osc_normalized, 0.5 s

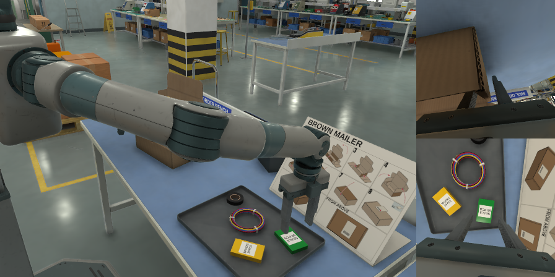R 521 -708 78, 1 1 -100, 95 -30 0, 74. L 627 132 37, 77 5 -64, -3 100 5, 40. Base. Camera -145 -1063 684, 61 67 -43, 74 -67 1

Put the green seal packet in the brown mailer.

[-0.008, 0.072, -0.332, 0.002, 0.001, -0.014, -0.15, -0.221, -0.022, 0.346, -0.018, 0.574, 0.029, 0.38, 0.000, 0.000, 0.000]
